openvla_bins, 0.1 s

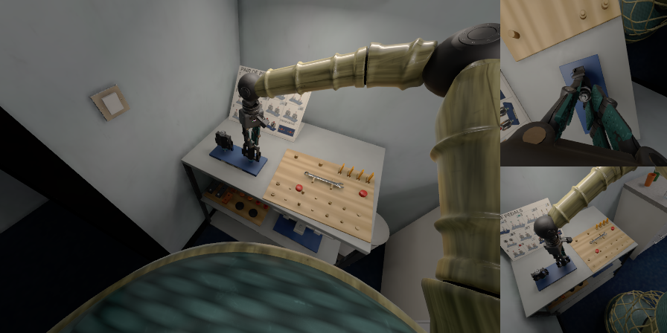R 5 -112 786, 1 65 76, -90 34 -27, 20. Camera 684, 0 -64 -76

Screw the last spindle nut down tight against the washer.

128 128 128 127 101 97 45
